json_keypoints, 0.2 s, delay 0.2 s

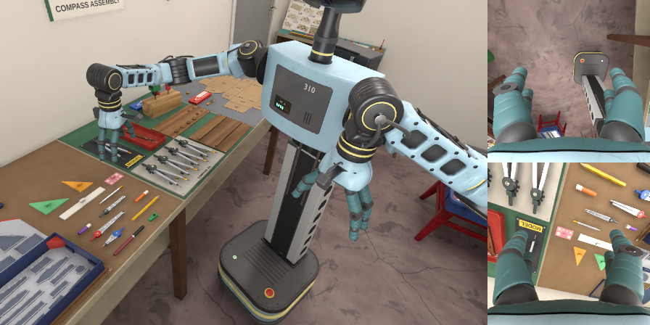R 521 -347 163, 0 0 -100, 76 65 0, 112, tips 19 -66 131, 19 66 131, -19 66 131, -19 -66 131. L 369 289 332, 1 0 -100, 0 -100 0, 112, tips 19 66 131, 19 -66 131, -19 -66 131, -19 66 131. Base. Camera 786 421 731, -58 -52 -62, -72 68 11
{"right": {"points": [520.7, -346.8, 283.1, 470.3, -389.3, 163.2, 570.8, -304.3, 163.1], "thumb": [18.7, -65.9, 131.4], "index": [18.6, 65.9, 131.4], "middle": [-18.6, 65.9, 131.2], "ring": [-18.6, -66.4, 131.1]}, "left": {"points": [368.5, 288.8, 452.1, 369.0, 223.0, 332.1, 369.2, 354.7, 332.1], "thumb": [18.6, 66.1, 131.1], "index": [18.6, -66.4, 131.0], "middle": [-18.6, -66.1, 131.0], "ring": [-18.6, 66.1, 131.0]}, "base": [0.0, 0.0, 0.000]}

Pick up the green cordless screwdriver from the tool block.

{"right": {"points": [521.0, -346.0, 298.4, 478.2, -382.2, 178.4, 563.6, -309.9, 178.3], "thumb": [18.7, -53.9, 131.4], "index": [18.6, 53.9, 131.4], "middle": [-18.6, 53.9, 131.2], "ring": [-18.6, -54.4, 131.1]}, "left": {"points": [368.6, 289.5, 452.0, 369.1, 223.6, 332.0, 369.3, 355.3, 331.9], "index": [18.6, -66.1, 131.0]}, "base": [0.1, 0.1, 0.000]}
